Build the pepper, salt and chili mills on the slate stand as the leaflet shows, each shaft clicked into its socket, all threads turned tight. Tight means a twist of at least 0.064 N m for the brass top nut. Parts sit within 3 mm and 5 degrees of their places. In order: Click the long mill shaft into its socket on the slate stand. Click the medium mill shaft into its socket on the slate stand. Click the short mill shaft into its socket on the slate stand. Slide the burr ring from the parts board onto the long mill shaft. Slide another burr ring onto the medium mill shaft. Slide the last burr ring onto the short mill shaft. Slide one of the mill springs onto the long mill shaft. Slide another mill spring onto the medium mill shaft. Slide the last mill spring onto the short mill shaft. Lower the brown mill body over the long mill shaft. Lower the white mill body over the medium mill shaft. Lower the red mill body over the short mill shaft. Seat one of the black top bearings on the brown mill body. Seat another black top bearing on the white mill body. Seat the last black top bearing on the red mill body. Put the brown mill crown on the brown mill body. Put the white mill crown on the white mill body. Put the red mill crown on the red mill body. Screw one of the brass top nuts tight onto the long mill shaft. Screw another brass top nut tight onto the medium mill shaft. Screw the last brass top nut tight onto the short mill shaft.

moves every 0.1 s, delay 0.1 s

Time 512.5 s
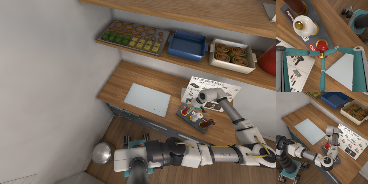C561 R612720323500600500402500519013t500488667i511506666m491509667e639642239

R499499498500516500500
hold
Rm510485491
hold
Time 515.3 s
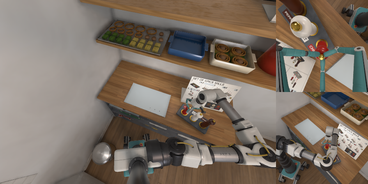C561 R614722325500600501402500522012t500487661i509506661m491508661e641641240

R499497499t500498501i501501501m499501501e500502500
R499492499t500497501i502501501m498501501e500501499
R499487499t500497500i503501501m498501501e500500498
R499482499t500498500i502501500m498501500
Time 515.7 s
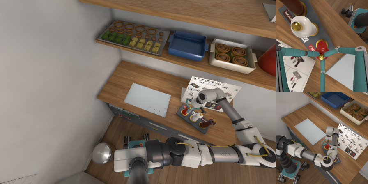C561 R613722323500600500402500522016t500485661i511507662m489509662e640642239

R498479499t500501500
R498482499t500499502i504502502m495501502
R498488499t500496505i506503504m494501504
R498494499t500495505i506503504m494501504
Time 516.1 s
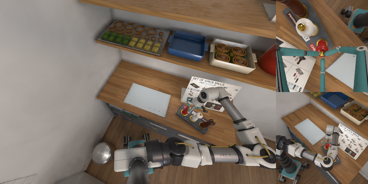C561 R612717323500600500402500522019t500483661i513508662m487510662e640642239

Rt500496504i504502503m496501503
hold
hold
Rt500499500
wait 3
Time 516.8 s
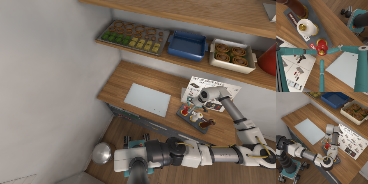C561 R612715323500600500402500522033t500477667i520512667m480511667e640642239

R499499499
R499500499
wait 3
R498489499t500497500i503501500m497502500
R497479497t500494500i505503500m495503500
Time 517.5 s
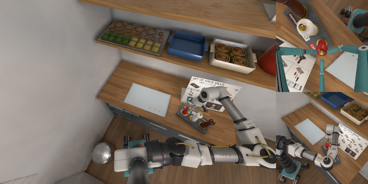C561 R612715323500600500402500522033t500477667i520512667m480511667e640642239

R491469493t500495500
R484464487
R476460482
R471458478e500500495
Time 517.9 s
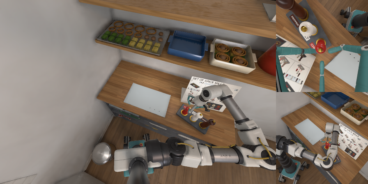C561 R610707322500600500402500522045t500471667i525515667m475514667e639641238

R470459477
R471462478
R477469481
R482477486
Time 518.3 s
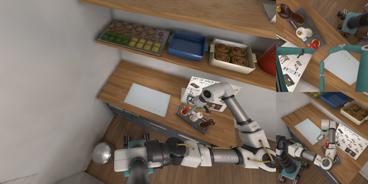C561 R601694315500600501402500522045t500471667i525515667m475514667e640642238

R489486491
Re499495496
hold
hold
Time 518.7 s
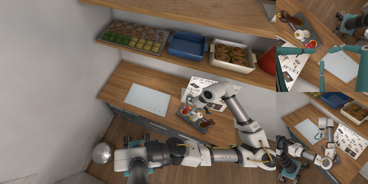C561 R596688311500600500402500522045t500471667i525515667m475514667e640642239

hold
hold
hold
hold
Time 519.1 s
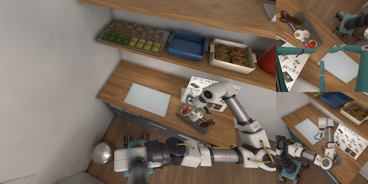C561 R596688311500600500402500522045t500471667i525515667m475514667e640641238

hold
hold
hold
hold
